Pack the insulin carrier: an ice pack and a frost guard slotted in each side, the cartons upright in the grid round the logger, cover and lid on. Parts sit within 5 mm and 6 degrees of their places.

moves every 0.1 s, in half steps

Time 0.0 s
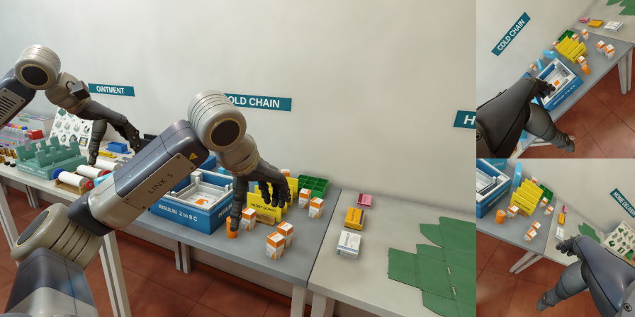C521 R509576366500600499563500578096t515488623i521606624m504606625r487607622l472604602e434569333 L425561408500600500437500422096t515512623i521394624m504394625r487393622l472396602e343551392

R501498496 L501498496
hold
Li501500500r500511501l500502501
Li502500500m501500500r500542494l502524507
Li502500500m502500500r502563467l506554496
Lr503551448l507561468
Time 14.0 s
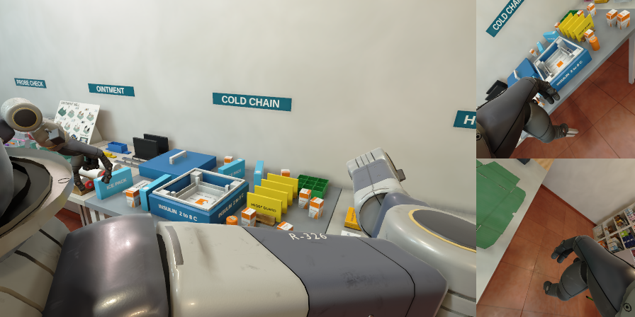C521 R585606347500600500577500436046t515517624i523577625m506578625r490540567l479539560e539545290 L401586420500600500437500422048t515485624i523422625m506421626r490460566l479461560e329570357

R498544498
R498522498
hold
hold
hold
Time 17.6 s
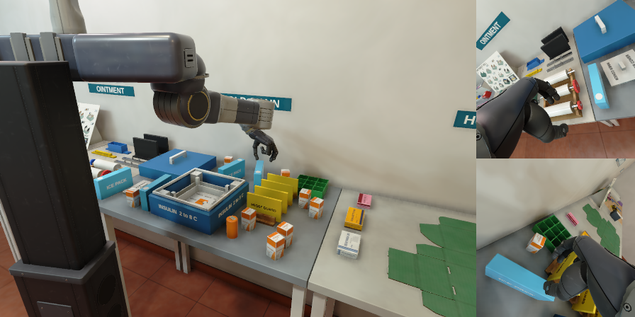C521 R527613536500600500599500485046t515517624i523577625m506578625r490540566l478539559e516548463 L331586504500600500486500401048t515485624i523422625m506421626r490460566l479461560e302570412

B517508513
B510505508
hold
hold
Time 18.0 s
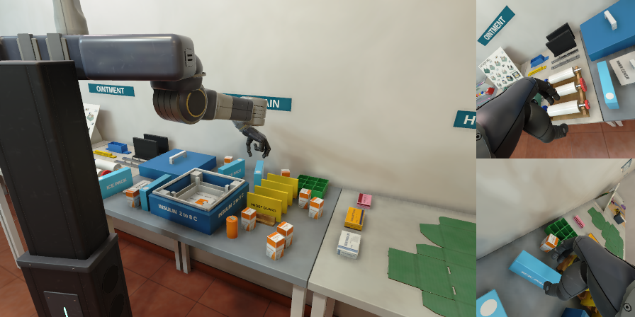C521 R521613545500600500599500487046t515517624i523577625m506578625r490540566l478539559e512548471 L326586507500600500489500401048t515485624i523422625m506421626r490460566l479461560e300570415

hold
hold
hold
hold
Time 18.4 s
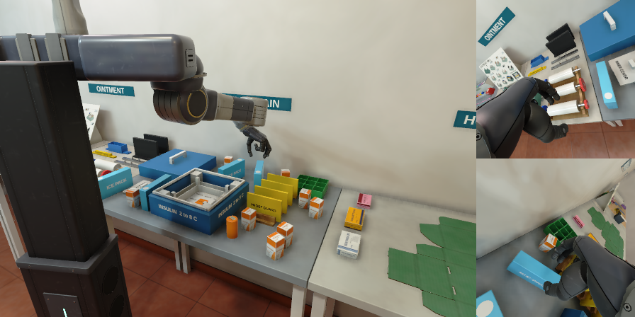C521 R522612544500600500599500487046t515517624i523577625m506578625r490540566l478539559e512548471 L327586506500600500488500401048t515485624i523422625m506421626r490460566l479461560e300570415

hold
hold
hold
hold
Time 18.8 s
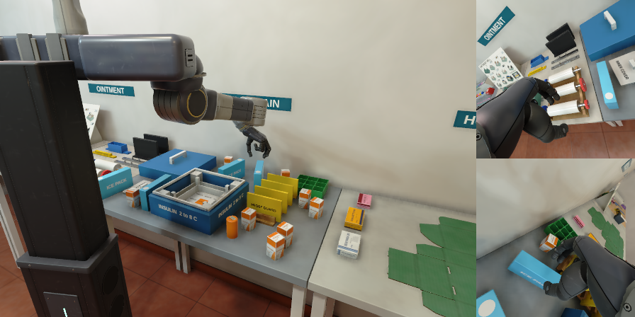C521 R522613544500600500599500487046t515517624i523577625m506578625r490540566l478539559e512548471 L327586506500600500488500401048t515485624i523422625m506421626r490460566l479461560e299570415

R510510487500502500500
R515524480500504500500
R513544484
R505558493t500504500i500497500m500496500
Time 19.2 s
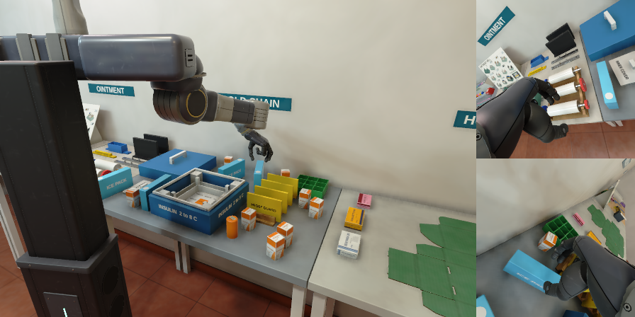C521 R524618541500600500599500486046t515517624i523577625m506578625r490540566l478539559e513551469 L327586506500600500488500401048t515485624i523422625m506421626r490460566l479461560e299570415

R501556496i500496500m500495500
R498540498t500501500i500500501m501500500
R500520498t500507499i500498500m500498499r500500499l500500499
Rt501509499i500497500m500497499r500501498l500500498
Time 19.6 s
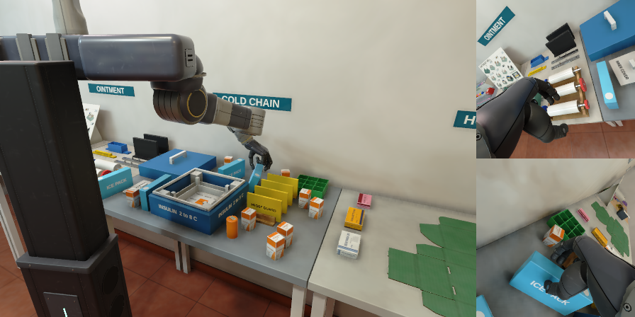C521 R524627541500600500599500486040t515520624i523575626m506575625r490540566l478539559e510555470 L327586506500600500488500401048t515485624i523422625m506421626r490460566l479461560e299570415

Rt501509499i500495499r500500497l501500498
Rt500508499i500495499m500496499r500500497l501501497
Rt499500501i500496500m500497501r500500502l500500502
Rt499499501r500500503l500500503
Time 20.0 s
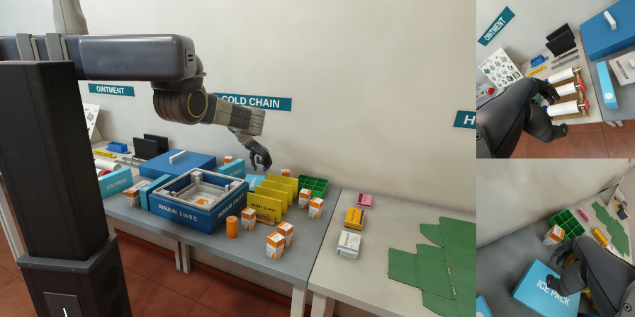C521 R524627541500600500599500486025t516530623i523569625m506570624r490540563l479539557e510555470 L327586506500600500488500401048t515485624i523422625m506421626r490460566l479461560e300570415

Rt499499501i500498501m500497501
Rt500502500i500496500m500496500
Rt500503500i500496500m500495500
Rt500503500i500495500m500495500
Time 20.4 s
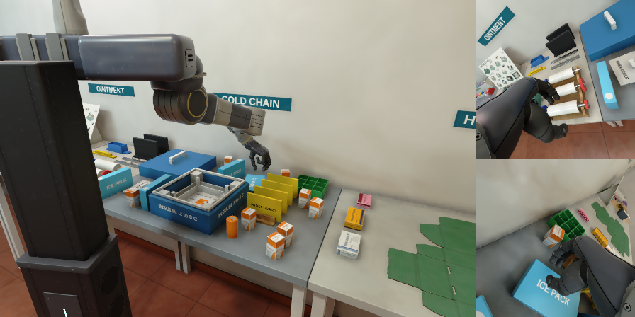C521 R524627541500600500599500486021t515529624i523565625m506565625r490540566l479539560e510555470 L327586506500600500488500401048t515485624i523422625m506421626r490460566l479461560e299570415

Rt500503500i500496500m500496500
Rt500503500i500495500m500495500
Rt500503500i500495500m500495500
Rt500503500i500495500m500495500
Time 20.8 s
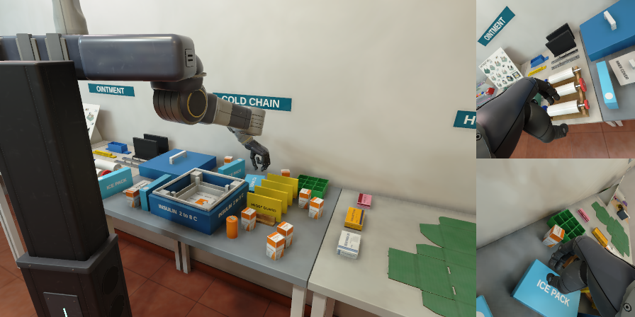C521 R524627541500600500599500486011t515533624i523559625m506559625r490540566l479539560e510555470 L327586506500600500488500401048t515485624i523422625m506421626r490460566l479461560e299570415

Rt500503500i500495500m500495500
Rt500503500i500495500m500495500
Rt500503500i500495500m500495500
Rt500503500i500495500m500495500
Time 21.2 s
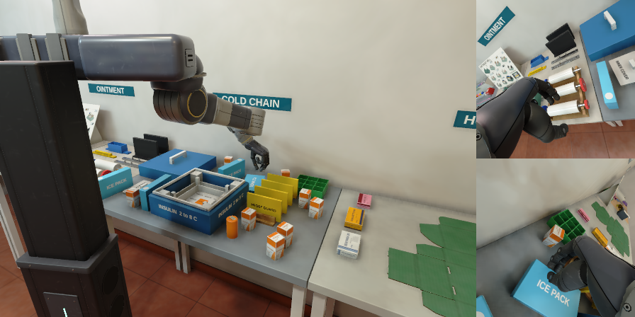C521 R524627541500600500599500486002t515537624i524554626m506553625r490540566l479539560e510555470 L327586506500600500488500401048t515485624i523422625m506421626r490460566l479461560e299570415

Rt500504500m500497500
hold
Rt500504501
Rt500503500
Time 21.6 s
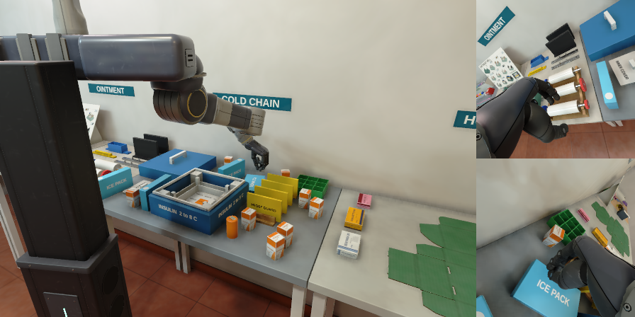C521 R524627541500600500599500486000t515540625i524551626m506551625r490540566l479539560e510555470 L327586506500600500488500401048t515485624i523422625m506421626r490460566l479461560e299570415

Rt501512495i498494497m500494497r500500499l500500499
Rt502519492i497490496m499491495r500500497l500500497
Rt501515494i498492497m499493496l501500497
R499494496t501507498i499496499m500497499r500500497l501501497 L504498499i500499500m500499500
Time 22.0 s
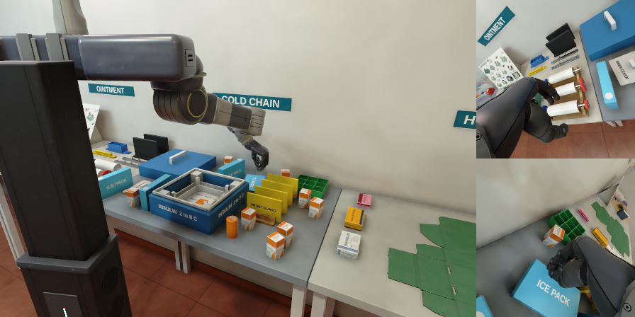C521 R524627541500600500599500486000t515543623i523550625m506549625r490540564l479539557e510555470 L327586506500600500488500401048t515485624i523422625m506421626r490460566l479461560e299570415

R499478496t500501500i500498499m500499500r500500497l501501497 L518492501500504500500
R500460490500496500500t500501499i500499499m500500499l500500498e522478491 L536488504500510500500t500503500i500497500m500497500
R495444469500484500500t500500499i501504501m500502500r500500501l501500501e550472468 L561492510500518500500
R489440445500474500500t500498499i501505500m500506500r500500503l501499503e568476444 L583496513500524500500t500504500i500495500m500496500
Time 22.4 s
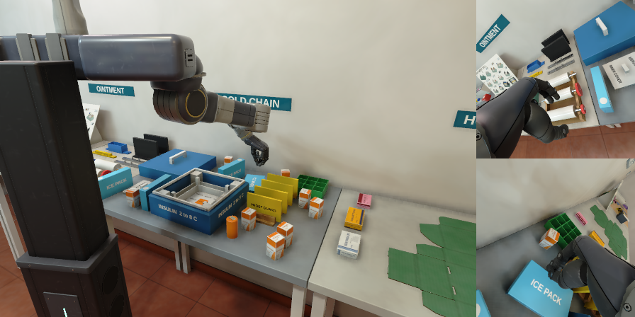C521 R523619539500600500600500491000t515540624i523549625m506550625r490540561l479540555e516552466 L334585508500600500481500402052t515487624i523420625m506419626r490460566l479461560e298568420

R487452429500468500500t500495500i501509501m500508501r500500504l500498503e568484432 L597498514502528500500t500503500
R486466423500464500500i501510501m500507501r500500502l500499502e563488423 L601498514502528500500t500505500i500495500m500496500
R483472420500462500500t500494501i500508500m500506500r500500502l500500502e556488420 L603498517500528500500
R480474422498462502500t500495501i499505500m500505500e547486421 L602500519500530500500t500505500i500496500m500496500
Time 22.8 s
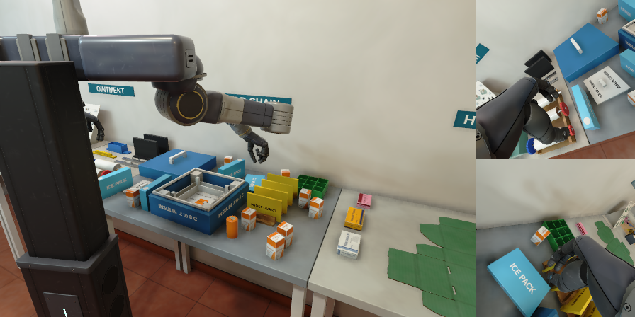C521 R520611523500600501598499517009t515535624i525559626m506559625r490540565l479538559e530548449 L356584512499600500461500408062t515492624i523415625m506415625r490460566l479461560e298567437

R482474426498462502500t500496500i499503499m500504500e539482425 L600500518500530498500m500497500
R483474428500462500500t500496500i500504500m500504500e535478423 L600500518500528498500t500504500i500496500m500495500
R487474433500462500500t500497500m500503500e529478422 L601498516500528498500t500503500
R490474438500462502500t500495500i500504500m500504500e523474421 L601498516500528498500t500504500i500496500m500496500
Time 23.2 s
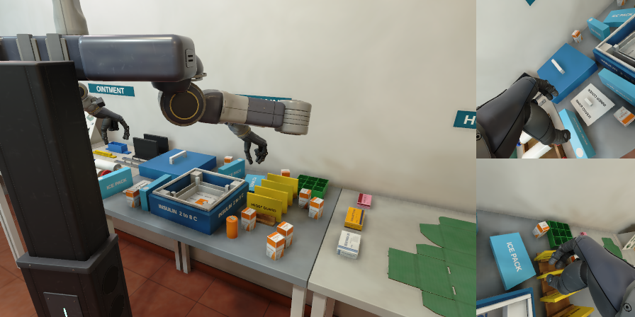C521 R516605507500600500589500545018t515530624i524564626m506564625r490540566l479539559e538544431 L379585516500600500441500419071t515496624i523410625m506410626r490460566l479461560e303564457

R493474444500462500500i500503500e519468422 L603498517502530500500t500504500i500497500m500497500
R494474448500462500500t500495500i500504500m500504500 L603498517502530500500t500505500i500496500m500496500
R497472455498462500500i500503500m500503500 L600500518500528498500i500496500m500496500
R500472460498464500500t500496500i500505500m500505500 L600500518500528498500t500504500i500495500m500496500e561484571
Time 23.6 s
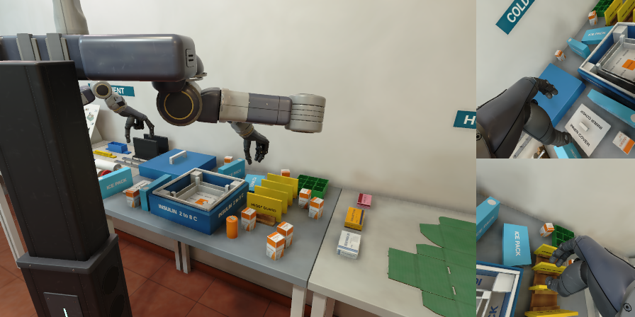C521 R515599496500600500572500569028t514525624i524568626m506568625r490540566l479539559e541537414 L402585520499600500425499434081t515501624i524406625m506406626r490460566l479461560e315561475

R502474466500464502500 L601498516500528498500t500503500m500497500e568478568
R505474470500462502500t501496500i500504500m500504500 L599498516502530498500t500505500i500496500m500495500e573482561
R508472475500462500500 L599498516502530498500i500497500e578484553
R510472477500462500500t500495500i500504500m500504500 L599500516500528498500t500504500i500496500m500495500e583484548
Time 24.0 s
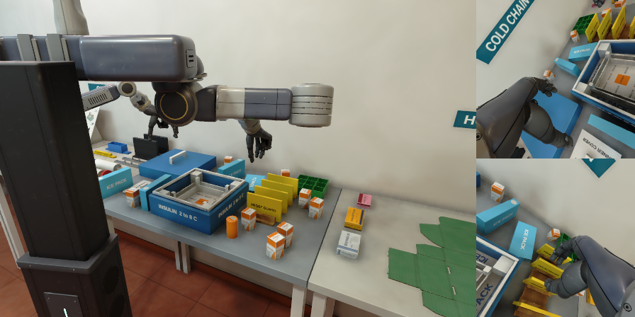C521 R517594490500600500550500587036t515521624i524572626m506573625r490540566l479539559e540529397 L424585525500600500412500453091t515506624i524400625m506400626r490460566l479461560e331556489

R509474479500462502500 L598504518500528498500e587484540
R509474481500464500500t500496500i500504500m500504500 L598508518502528498500t500504499i500496499m500496499
R509474481500464500500 L597518516502528498500m500497500
R509478483500468500500t500497500i500503500m500503500 L589532514500526500500t500503499i500497499m500497500
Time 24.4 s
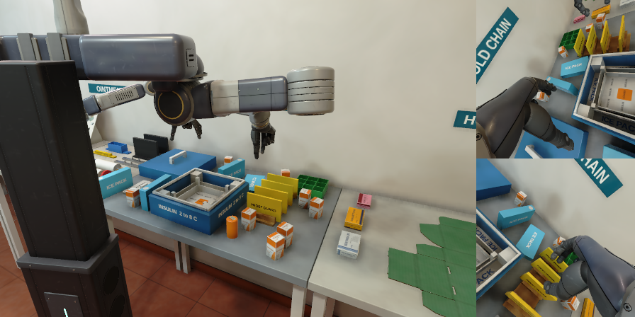C521 R519588486500600499524501597045t515517624i524577626m506577625r490540566l479539559e536520387 L447587529500600500404500473096t515510623i524396625m506396625r490460566l479461560e351554497

R506484489502476500500t500498500e489484482 L571548514500522498500
R501492492500484500500m500501500e495490493 L549558508500516498500
R499496494 L524554504
L506538501
